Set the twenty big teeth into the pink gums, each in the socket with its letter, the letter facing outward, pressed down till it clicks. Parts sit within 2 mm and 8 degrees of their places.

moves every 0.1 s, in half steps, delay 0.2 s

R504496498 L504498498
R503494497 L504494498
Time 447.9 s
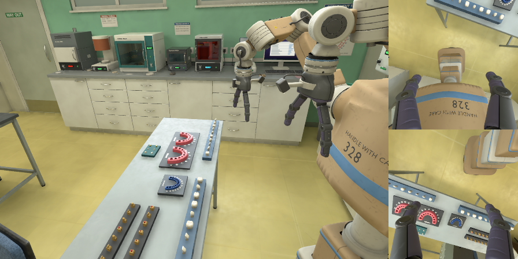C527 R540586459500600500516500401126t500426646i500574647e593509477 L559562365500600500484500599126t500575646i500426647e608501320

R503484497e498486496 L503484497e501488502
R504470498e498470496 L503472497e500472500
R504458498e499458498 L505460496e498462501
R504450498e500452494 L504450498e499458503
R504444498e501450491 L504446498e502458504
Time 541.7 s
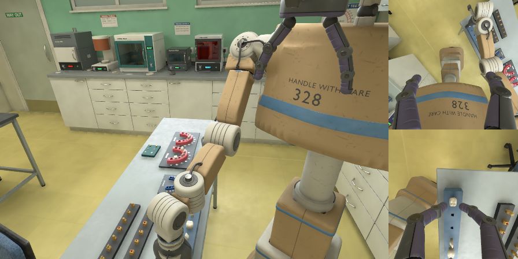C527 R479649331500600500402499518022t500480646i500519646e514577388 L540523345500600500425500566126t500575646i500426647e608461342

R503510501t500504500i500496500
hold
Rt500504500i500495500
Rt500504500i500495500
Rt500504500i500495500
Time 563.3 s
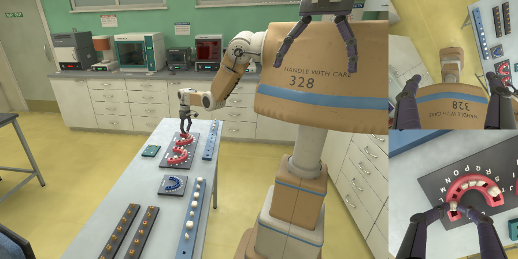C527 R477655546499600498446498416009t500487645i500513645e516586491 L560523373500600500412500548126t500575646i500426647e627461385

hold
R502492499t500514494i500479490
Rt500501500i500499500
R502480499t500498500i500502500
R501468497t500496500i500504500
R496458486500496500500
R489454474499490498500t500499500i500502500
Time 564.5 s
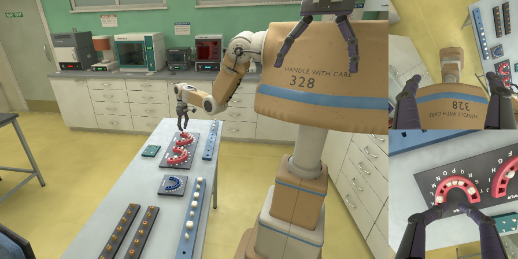C527 R472645533499600497460497408017t500483646i500517646e517590481 L561523373500600500412500548126t500575646i500426647e627461385

R472500377494456500500
R479500379494458500500e513514449
R483498377494458500500
R488498373494458500500
R493498375496458500500
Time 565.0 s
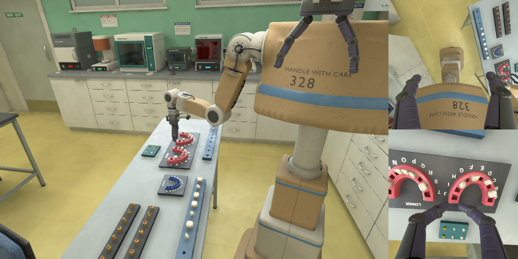C527 R464645501501600495498495400018t500482646i500517646e521595466 L561523373500600500412500548126t500575646i500426647e627461385

R499498373496458500500
R504498375494458500500
R510498374493458499500
R515498375495456498500
R519498379496458500500
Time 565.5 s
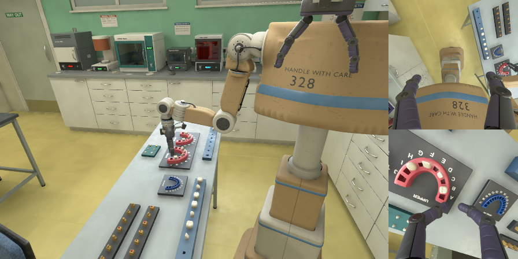C527 R462645466504600492536492407018t500482646i500517646e527596454 L561523373500600500412500548126t500575646i500426647e627461385

R524498381496460500500
R530498381495458498500
R533498382495458498500
R536498385497458497500
R540498390497458497500
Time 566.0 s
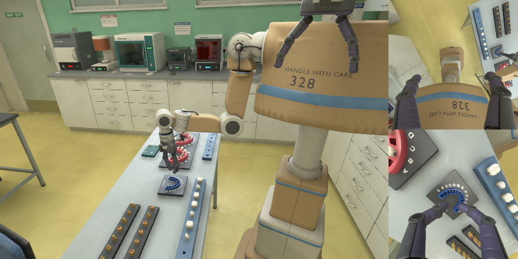C527 R468645434508599492569489429018t500482646i500517646e530596446 L561523373500600500412500548126t500575646i500426647e627461385

R548498391497458497500
R548496397497460497500
R546496409497462497500
R544498419497464497500
R538498436497472497500
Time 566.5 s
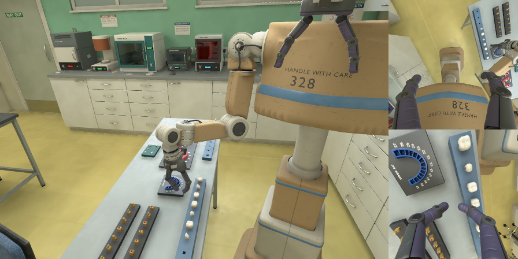C527 R479645404513599495591486460018t500482646i500517646e531594438 L561523373500600500412500548126t500575646i500426647e627461385

R532498452497478497500
R525500466497484499500
R517500478499490498500
R512498488499494498500
R508498494
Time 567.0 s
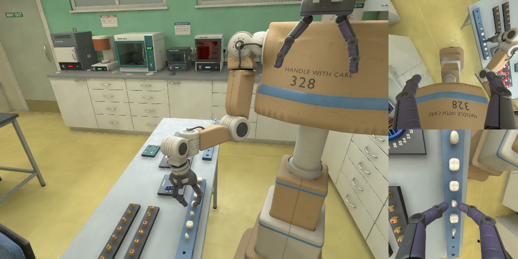C527 R488646390516599497597484481018t500482646i500517646e530592434 L561523373500600500412500548126t500575646i500426647e627461386

R506498498500498500500
hold
hold
hold
hold
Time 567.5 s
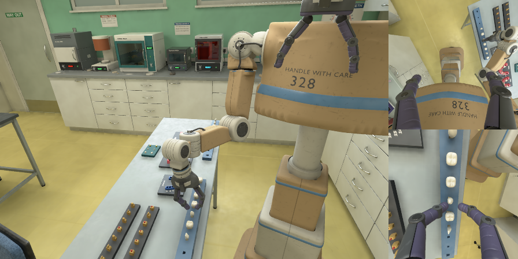C527 R489646389517599498597483484018t500482646i500517646e530592433 L561523373500600500412500548126t500575646i500426647e627461386

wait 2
R501508502498500501500
R498518501499500503500
R498522501
R501524502
R501518502
R503510501t500505500i500496501
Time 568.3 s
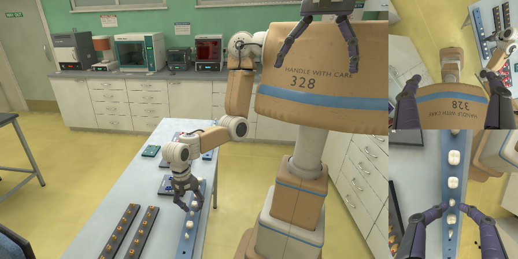C527 R488650388516599497597484484018t500482646i500517646e529592435 L561523373500600500412500548126t500575646i500426647e627461385

R503504501
Rt500506500i500496500
Rt500505500i500494500
Rt500505498i500491497
Rt500515492i500476488
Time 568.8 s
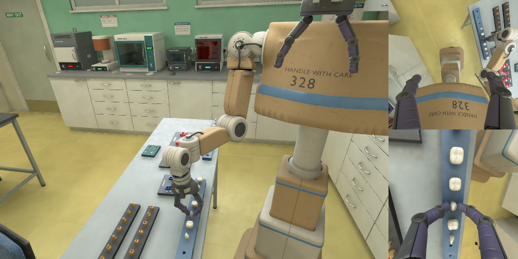C527 R488653389516599497597484484010t500487647i500515647e529593435 L561523373500600500412500548126t500575646i500426647e627461385

Rt500524486i500463477
Rt500526484i500461474
R503494501t500526484i500461474
R503480501t500526485
R501466502500502500500t500525485
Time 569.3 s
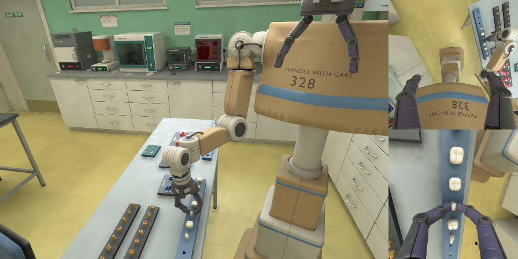C527 R488653389516599497597484484006t500490645i500512646e529593435 L561523373500600500412500548126t500575646i500426647e627461385

R490458508500512500500
R478454520500522500500
R461460536500540500500
R443468554500558500500
R427482574500576500500
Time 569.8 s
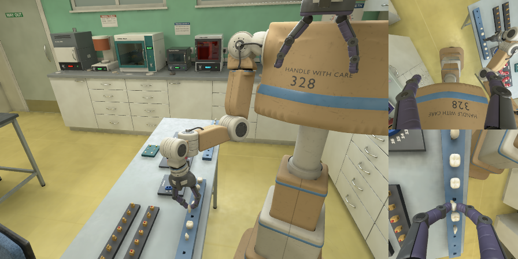C527 R484644391516599495595484472005t500490645i500512646e529592434 L561523373500600500412500548126t500575646i500426647e627461385

R424492588502586499500
R427496600502590499500
R433496604501590502500
R444498608501590502500
R450498614503592501500
